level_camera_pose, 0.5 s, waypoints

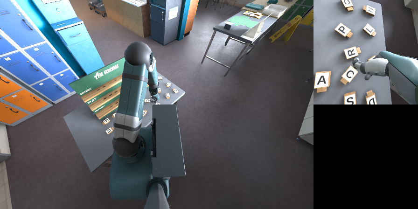R -57 773 535, -60 80 2, 80 60 -2, 0, tips 63 57 104, 21 42 63, 5 41 112. Base. Head -91 58. Camera 828, 0 84 54, 100 0 0
R486693384440580502580560498000t500500500i500500500m500500500 B500500500 E500500

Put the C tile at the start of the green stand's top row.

R475699386440580501580560498000 E501500
